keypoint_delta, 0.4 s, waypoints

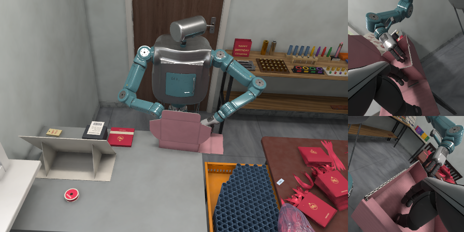R 56 1244 1311, 0 100 0, 100 0 1, 27, tips 16 25 124, 21 66 124, 4 68 125. L 248 1226 1309, -7 100 0, 98 7 18, 65, tips 15 -7 124, 21 -87 126, 4 -87 125. Base. Camera 2041, 3 64 77, 100 -5 0

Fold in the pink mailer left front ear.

R498511500516501502486501502t500505500i500499500m500500500 L450502534503501501495500499t500500500i500499500m501500500 B500500500
